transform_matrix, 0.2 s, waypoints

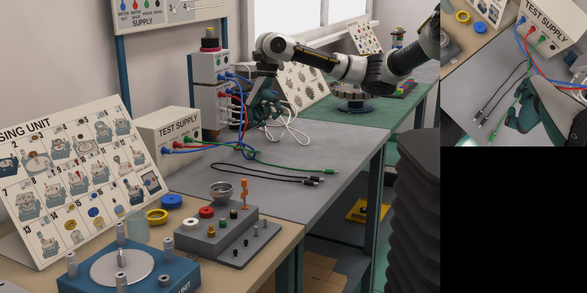R 400 -450 151, -47 34 -82, 81 -19 -55, 12, tips 17 28 106, 17 67 108, 7 43 74, -10 40 66, -21 39 60. Base. Camera 473 826 548, 6 -94 -34, -100 -4 -4
matrix: 0.345 0.814 -0.467 0.400 0.919 -0.193 0.343 -0.450 0.189 -0.548 -0.815 0.151; gripper: 0.012; thumb: 0.017 0.028 0.106; index: 0.017 0.067 0.108; middle: 0.007 0.043 0.074; ring: -0.010 0.040 0.066; little: -0.021 0.039 0.060
base: 0.000 0.000 0.000

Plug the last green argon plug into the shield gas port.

matrix: 0.150 0.841 -0.520 0.386 0.959 0.004 0.283 -0.449 0.240 -0.541 -0.806 0.146; thumb: 0.017 0.027 0.106; middle: 0.007 0.044 0.073
base: -0.001 -0.001 0.000
